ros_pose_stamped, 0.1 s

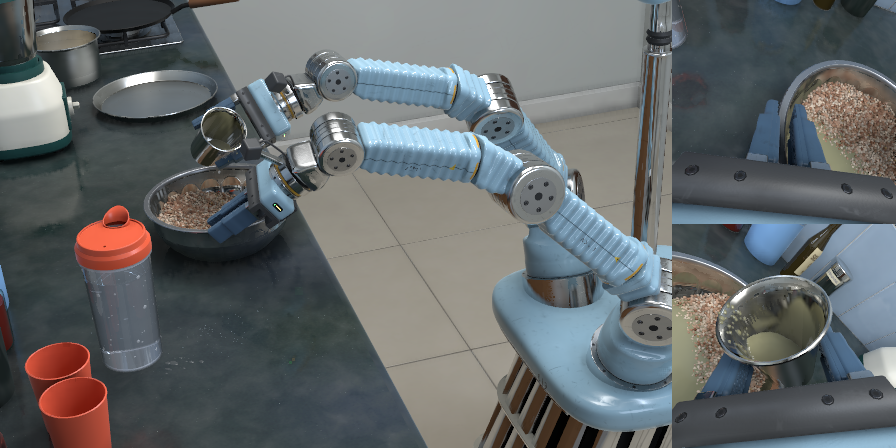R 744 -35 145, 94 7 -34, 32 -58 75, 65. L 768 136 81, 80 -21 -56, -15 -98 16, 15. Camera 937 1619 876, -20 -86 -48, -96 26 -6
right_pose: {position: {x: 0.7442, y: -0.0345, z: 0.1452}, orientation: {x: 0.719, y: 0.392, z: 0.524, w: 0.236}}
right_gripper: {position: 0.0647}
left_pose: {position: {x: 0.7679, y: 0.1358, z: 0.0814}, orientation: {x: 0.883, y: -0.029, z: 0.457, w: 0.104}}
left_gripper: {position: 0.0149}

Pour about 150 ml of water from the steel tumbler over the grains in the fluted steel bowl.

right_pose: {position: {x: 0.7436, y: -0.0322, z: 0.1419}, orientation: {x: 0.749, y: 0.359, z: 0.531, w: 0.167}}
right_gripper: {position: 0.0553}
left_pose: {position: {x: 0.7683, y: 0.1364, z: 0.0808}, orientation: {x: 0.883, y: -0.028, z: 0.458, w: 0.102}}
left_gripper: {position: 0.0000}
